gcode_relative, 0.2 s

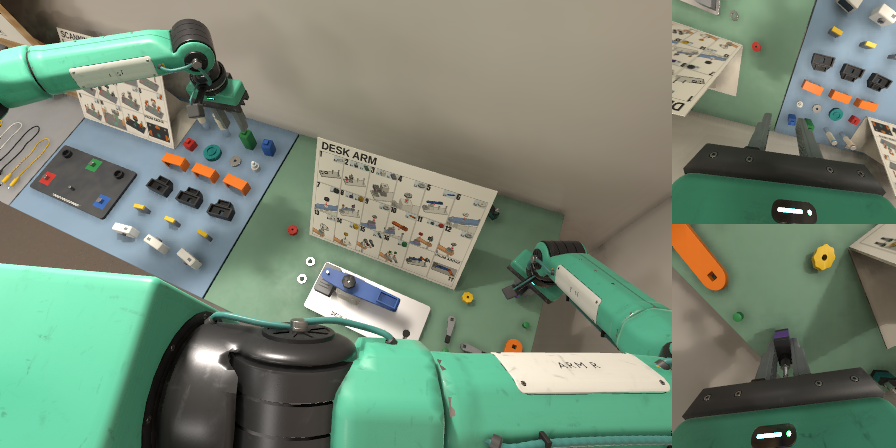R 366 -643 53, 1 0 -100, 69 72 1, 19. L 622 47 321, 0 0 -100, 19 98 0, 37. Base. Camera 89 -326 968, 41 15 -90, 11 -99 -11

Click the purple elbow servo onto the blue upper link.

T1 G91 G1 X-8.4 Y38.8 Z18.4 A-0.2 B0.5 C-8.0 S0.0
